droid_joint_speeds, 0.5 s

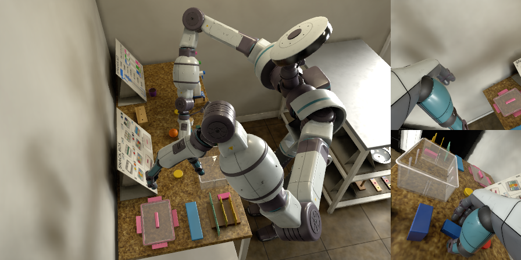R joints -45 138 22 119 18 0 64, 542 -171 22, -1 0 -100, 35 94 0, 47, tips 21 24 153, 34 91 154, 9 91 155. L joints 108 58 -34 96 71 -112 24, 664 447 634, 0 0 -100, -100 0 0, 119, tips 21 14 152, 30 -130 154, 6 -130 154. Torso joints 495. Base. Camera 703 981 1398, -12 -67 -73, -98 21 -3

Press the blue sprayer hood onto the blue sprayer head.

[0.00, 0.00, 0.00, 0.00, 0.00, 0.00, 0.00, 0.67, 0.000, 0.011, 0.000, 0.000, -0.008, 0.000, 0.000, -0.011, 0.000, 0.00, 0.00, 0.00, 0.00, 0.00, 0.00, 0.00, 0.00, 0.000, 0.000, 0.000, 0.000, 0.000, 0.000, 0.000, 0.000, 0.000, 0.000, 0.000, 0.000, 0.000]
